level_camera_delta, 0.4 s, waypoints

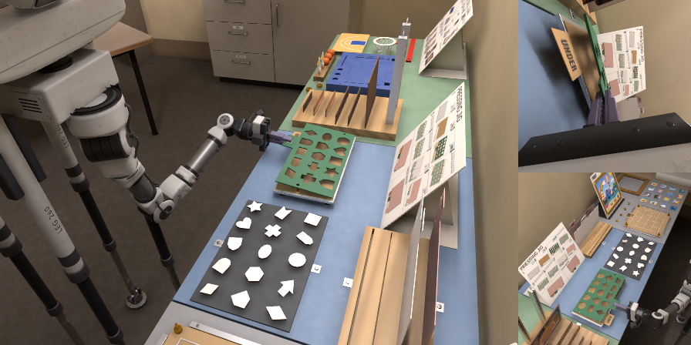R 41 730 1060, 92 12 -37, 11 -99 -4, 4. Base. Camera 786, -5 63 78, 100 8 0

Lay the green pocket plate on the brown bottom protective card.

R500506500499500500496 B500500500
